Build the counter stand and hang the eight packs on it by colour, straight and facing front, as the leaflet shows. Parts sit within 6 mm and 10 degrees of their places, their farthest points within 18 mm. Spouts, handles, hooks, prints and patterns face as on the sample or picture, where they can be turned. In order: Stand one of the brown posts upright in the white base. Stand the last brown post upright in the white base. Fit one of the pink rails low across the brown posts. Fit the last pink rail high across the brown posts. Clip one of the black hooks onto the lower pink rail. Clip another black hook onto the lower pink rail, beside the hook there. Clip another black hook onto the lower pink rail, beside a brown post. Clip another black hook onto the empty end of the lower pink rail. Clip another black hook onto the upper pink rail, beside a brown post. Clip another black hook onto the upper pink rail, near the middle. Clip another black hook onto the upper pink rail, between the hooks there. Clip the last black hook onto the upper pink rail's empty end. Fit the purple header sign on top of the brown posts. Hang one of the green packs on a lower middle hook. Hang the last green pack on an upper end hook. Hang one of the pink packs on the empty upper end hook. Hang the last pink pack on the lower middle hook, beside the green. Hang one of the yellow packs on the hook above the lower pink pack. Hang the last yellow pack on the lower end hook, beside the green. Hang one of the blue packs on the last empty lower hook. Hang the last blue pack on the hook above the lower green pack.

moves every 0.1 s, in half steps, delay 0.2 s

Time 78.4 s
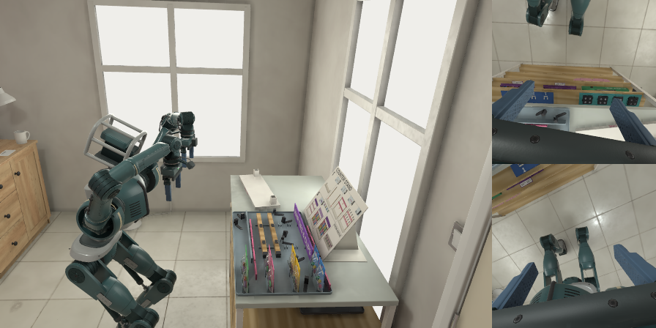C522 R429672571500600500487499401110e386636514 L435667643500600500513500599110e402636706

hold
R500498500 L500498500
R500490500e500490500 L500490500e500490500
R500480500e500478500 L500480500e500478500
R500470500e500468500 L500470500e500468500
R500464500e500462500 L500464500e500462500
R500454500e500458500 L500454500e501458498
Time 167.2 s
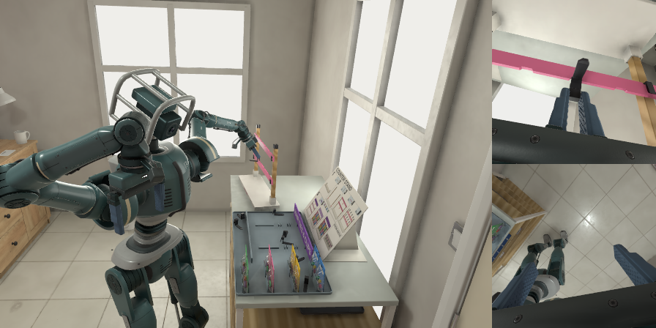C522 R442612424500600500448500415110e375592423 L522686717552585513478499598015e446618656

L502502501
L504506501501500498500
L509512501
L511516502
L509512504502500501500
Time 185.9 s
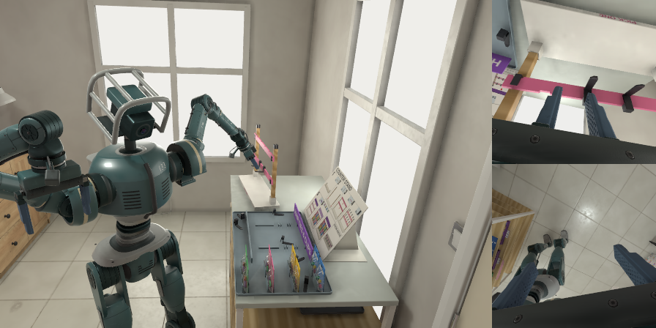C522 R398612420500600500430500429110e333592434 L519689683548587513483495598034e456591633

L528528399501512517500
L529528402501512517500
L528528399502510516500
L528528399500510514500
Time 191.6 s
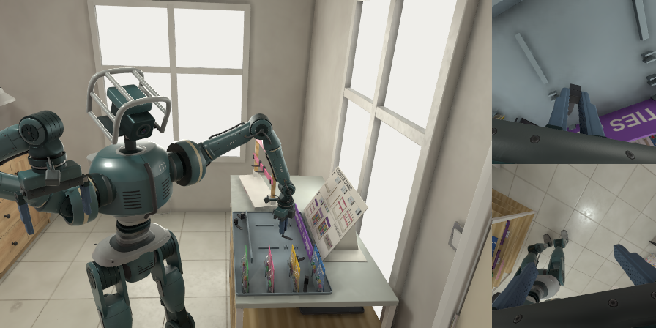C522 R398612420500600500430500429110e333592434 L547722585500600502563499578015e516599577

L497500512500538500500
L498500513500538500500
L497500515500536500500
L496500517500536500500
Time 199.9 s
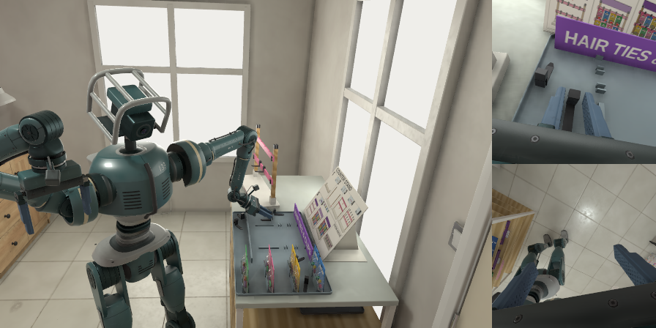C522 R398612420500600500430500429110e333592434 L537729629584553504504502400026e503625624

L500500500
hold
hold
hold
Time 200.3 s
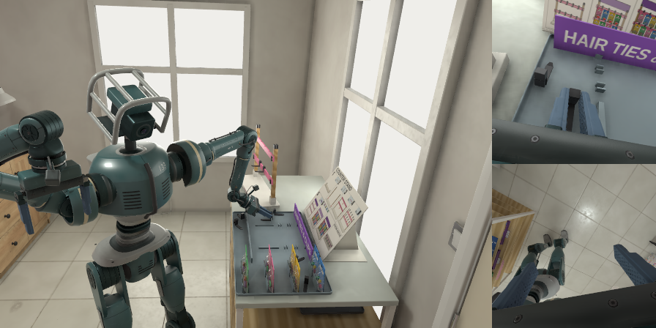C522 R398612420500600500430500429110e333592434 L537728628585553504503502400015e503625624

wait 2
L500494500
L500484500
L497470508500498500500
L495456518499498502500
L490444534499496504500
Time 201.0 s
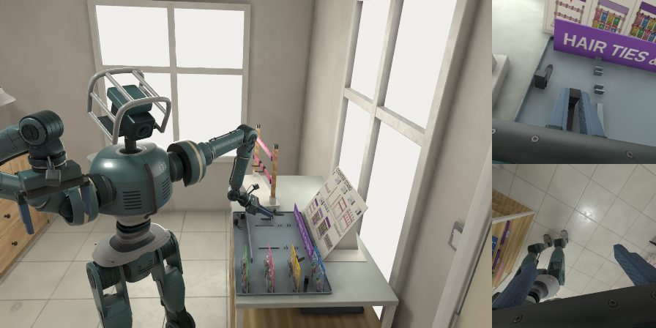C522 R398612420500600500430500429110e333592434 L537725629585553504504502400015e503622623

L484438549499494504500
L480436563499492504500
L478436574498492506500e501450472
L477436578499492509500
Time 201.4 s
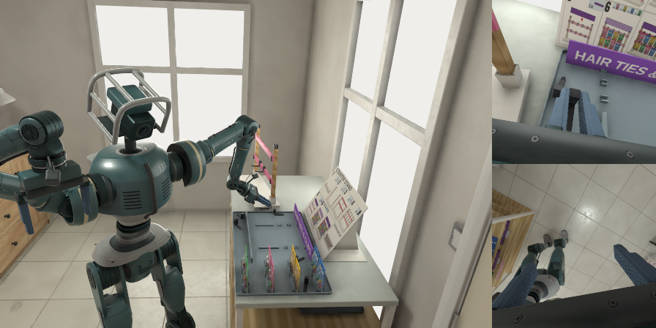C522 R398612420500600500430500429110e333592434 L533712639583556507508502400015e502610619

L476438577499492509500
L476438577500490507500
L476438577498490506500
L477438578498492506500
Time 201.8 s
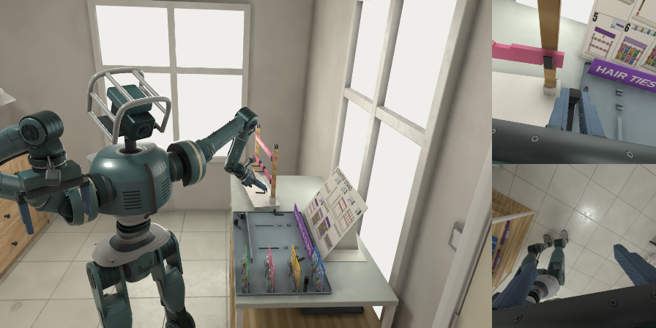C522 R398612420500600500430500429110e333592434 L528699655578561512514501401015e502601613

L482442574500492507500
L497452563501492506500
L511466553499494504500
L524482537
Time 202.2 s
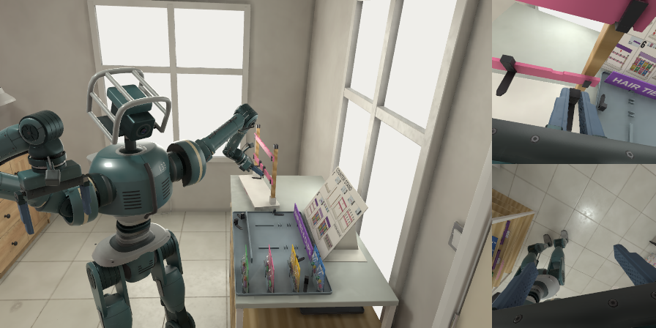C522 R398612420500600500430500429110e333592434 L525687670575565516520501402015e502598611

L531494523499498502500
L527502510500498500500
L518502505
L508502503
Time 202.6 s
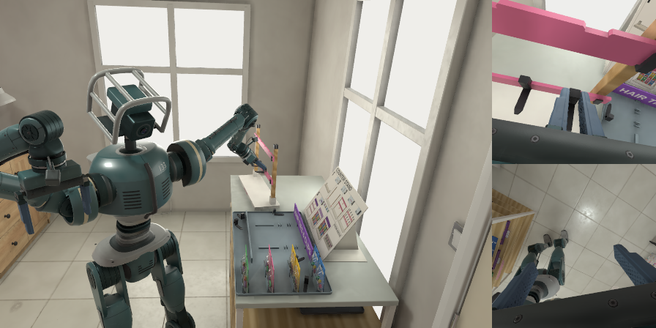C522 R398612420500600500430500429110e333592434 L531684676573566517521501402015e502599612

hold
hold
hold
L503504499
L504508501502500501500
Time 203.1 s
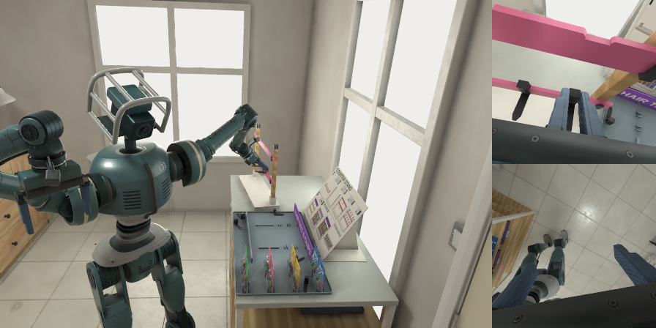C522 R398612420500600500430500429110e333592434 L532685676573566517522501402015e502599612

L506512502501500503500
L508516503
L508514503501500503500
L508510503
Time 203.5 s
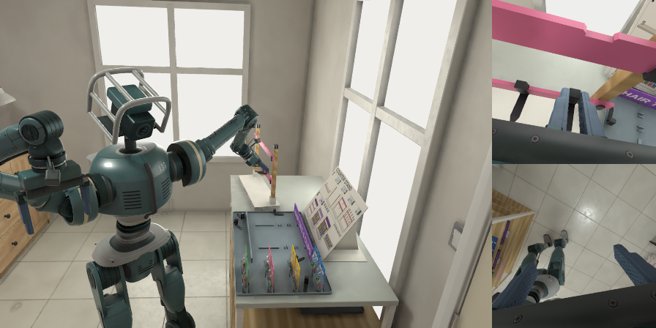C522 R398612420500600500430500429110e333592434 L533687677572567517522502402015e502600612

L506504502
L504504501
L504506501
L502510501
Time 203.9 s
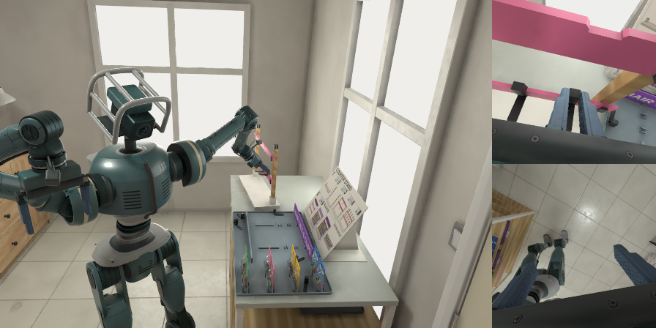C522 R398612420500600500430500429110e333592434 L534688677572567518522502402015e503601613

L500514500
L500518500
L500514500
L498510499
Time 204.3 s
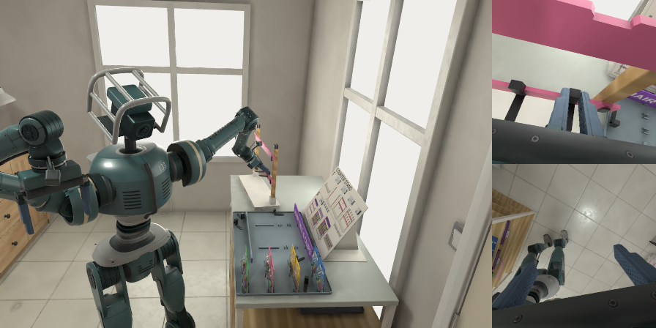C522 R398612420500600500430500429110e333592434 L534691677572567517521502402015e503603614

hold
hold
L500502500
hold
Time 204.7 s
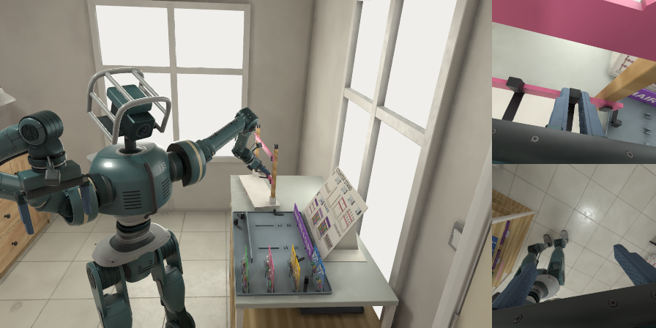C522 R398612420500600500430500429110e333592434 L534692677572567518522502402015e503603614

L500502500499500502511
hold
hold
hold
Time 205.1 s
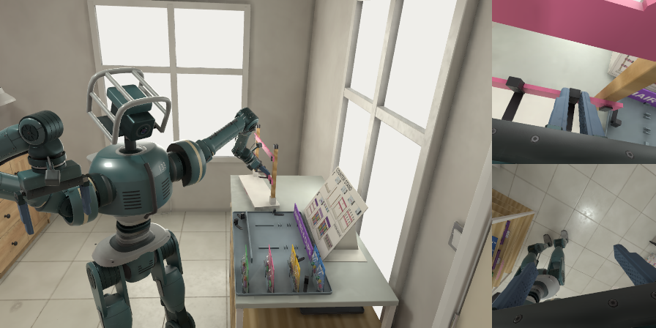C522 R398612420500600500430500429110e333592434 L534693677572567517522502402024e503603614

hold
L496496499
L489492498
L476484494
L461480491500500500508
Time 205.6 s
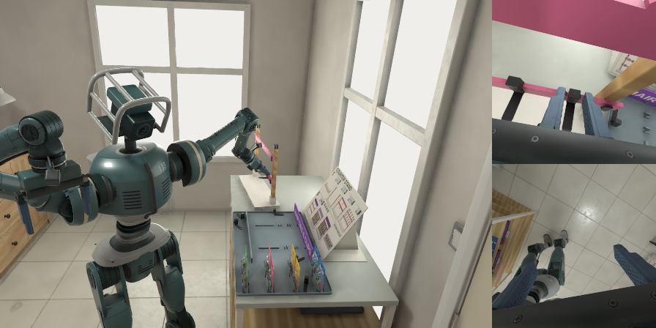C522 R398612420500600500430500429110e333592434 L534692677572567517522502402026e503603614

L447482482499496502500e502486487
L442488472498492503500
L450502460494484506500
L464516450493478507500
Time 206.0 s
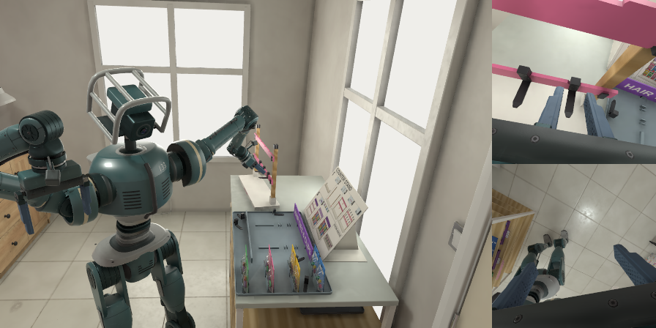C522 R398612420500600500430500429110e333592434 L524689674571568518524502403034e503599611

L475526443491472511500
L482532440490468512500
L485534440490466512500
L486534441491466511500
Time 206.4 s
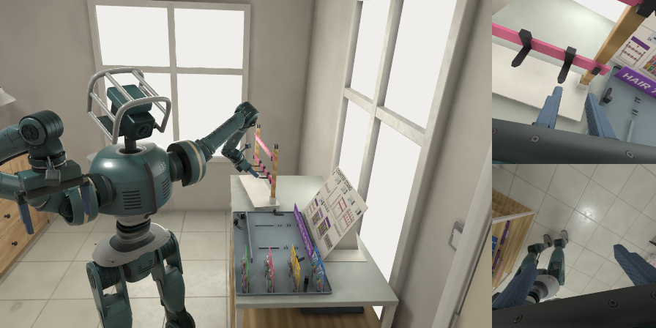C522 R398612420500600500430500429110e333592434 L517692663563573527540498409034e503593605

L485532442492466509500e512490463
L486532445493466510500
L486530445493464510500
L487530446495464508500
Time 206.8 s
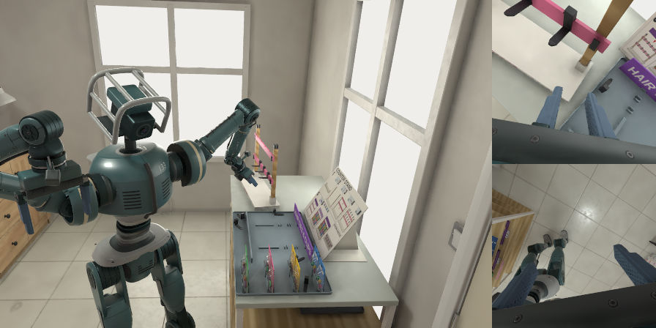C522 R398612420500600500430500429110e333592434 L514699651549579536563497422034e505591597

L490528450497464508500
L490528453498464506500
L491528456498464506500
L491528458498464506500
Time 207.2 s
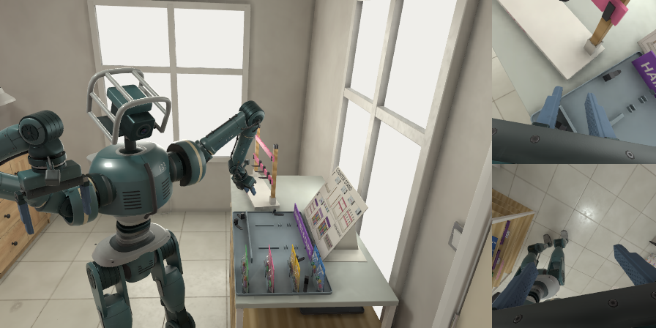C522 R398612420500600500430500429110e333592434 L512705640534582545581499441034e510592587

L490524457501462506500
L488522456502462504500e521522432
L485520457504464505500e515520438
L484516459505464503500e509514453
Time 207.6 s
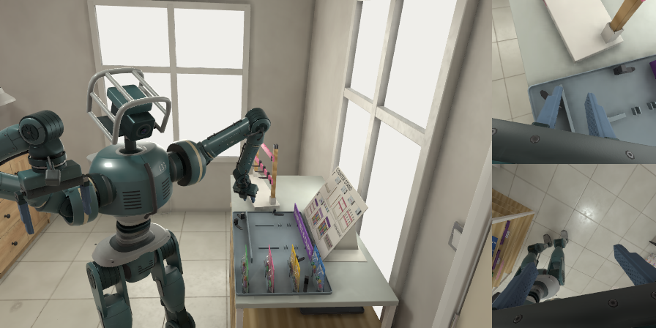C522 R398612420500600500430500429110e333592434 L510711631517583553594503465034e515597573

L485514461506464502500e504508472
L486514462506466502500e502504489
L487514465506466502500e503506495
L488514468508464503500e504510493
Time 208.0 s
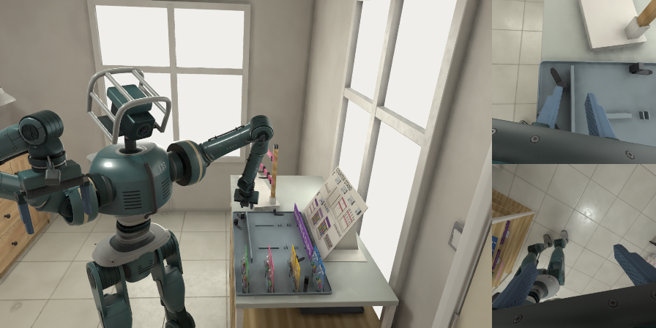C522 R398612420500600500430500429110e333592434 L507715622501581558599505491034e516599566

L489514469511464502500e506512506
L489512469511464502500e506510530
L489510473512464500500e507512548
L489508476513464502500e508518553
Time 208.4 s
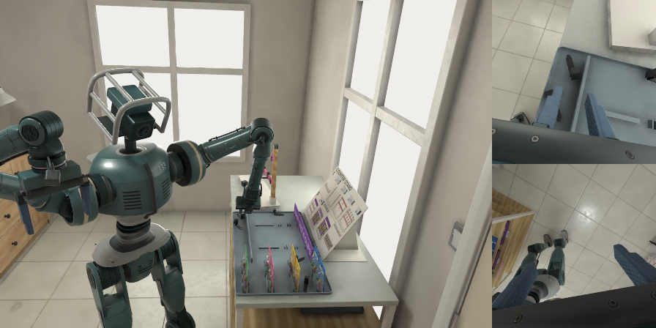C522 R398612420500600500430500429110e333592434 L504718615485577562599506516034e517602568

L490508482515466503500e508524550
L491506485515466503500e506528549
L490504486515470503500e505528547
L492504487513474502500e504526545
